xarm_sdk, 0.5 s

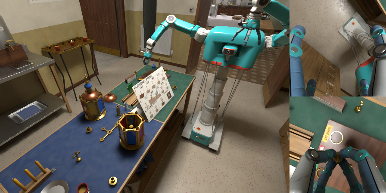R 297 -720 990, 14 -21 -97, -90 38 -21, 10, tips 0 -13 123, 13 0 123, 0 11 123, -11 0 122. L 413 67 1359, 0 0 -100, 0 -100 0, 126, tips 0 73 123, 73 0 123, 0 -73 123, -73 0 123. Base. Camera 1549 9 1645, -69 -41 -60, -51 86 -1
right.set_servo_cartesian([297.2, -719.8, 990.4, -167.8, -7.8, -114.5])
right.set_gripper_position(70)
right.move_thumb(0.0, -12.6, 122.6)
right.move_index(12.6, 0.0, 122.6)
right.move_middle(0.0, 11.2, 123.1)
right.move_ring(-11.2, 0.0, 122.3)
left.set_servo_cartesian([413.3, 66.9, 1359.0, 179.9, 0.1, 0.0])
left.set_gripper_position(850)
left.move_thumb(0.0, 72.7, 123.1)
left.move_index(72.8, 0.0, 123.1)
left.move_middle(0.0, -72.8, 123.1)
left.move_ring(-72.8, 0.0, 123.1)
base.move(0.0, 0.0, 0.0)

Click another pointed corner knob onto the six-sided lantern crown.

right.set_servo_cartesian([373.0, -643.8, 1031.5, -167.5, -8.1, -103.2])
right.set_gripper_position(0)
right.move_thumb(0.0, 0.2, 115.5)
right.move_index(-5.0, 0.0, 112.8)
right.move_middle(0.0, -7.7, 111.7)
right.move_ring(5.5, 0.0, 112.3)
left.set_servo_cartesian([413.5, 67.0, 1358.9, 179.9, 0.2, 0.0])
